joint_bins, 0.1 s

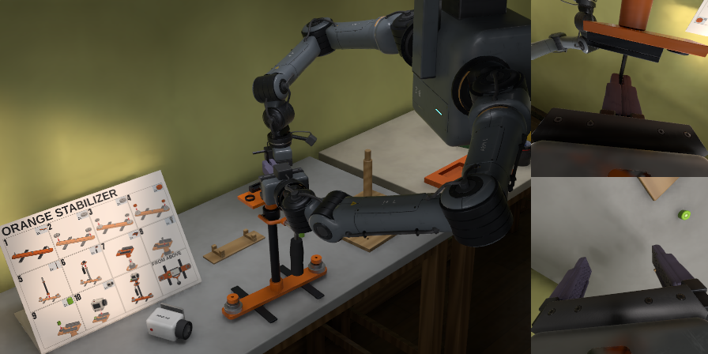R joints 71 60 -90 112 -78 -15 140, 395 -309 104, 0 0 -100, 0 100 0, 94. L joints 72 63 -97 112 8 33 72, 482 76 351, 15 -99 0, 99 15 -1, 5. Torso joints 516. Base. Camera 671 1467 1049, -11 -88 -46, -99 16 -6

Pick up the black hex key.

128 128 128 128 128 128 128 255 127 129 128 130 129 124 128 12 128 128 128 128
